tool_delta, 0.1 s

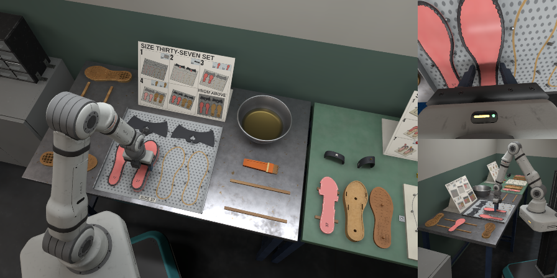R -273 1213 537, 0 100 0, 97 0 -23, 56. Base. Camera 2105, 0 88 48, 100 0 0

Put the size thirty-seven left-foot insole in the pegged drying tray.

R501499504500500500483 B500500500
